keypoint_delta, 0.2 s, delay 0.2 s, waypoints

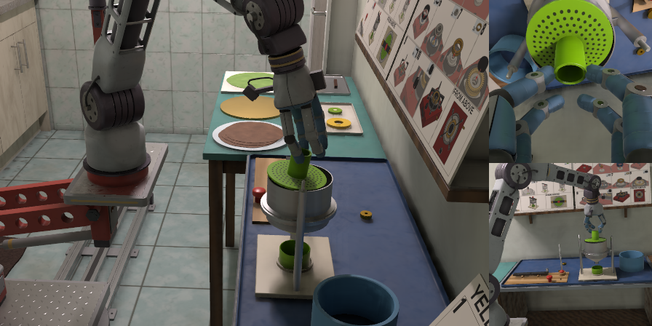R 125 412 950, 30 95 -6, 25 -1 97, 31, tips 19 -23 147, 18 24 147, -18 15 144, -18 -15 145. Camera 675, 1 42 91, 100 -2 0

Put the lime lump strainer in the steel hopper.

R497530503512498510505499483t500504499i500495498m500504501r500496501
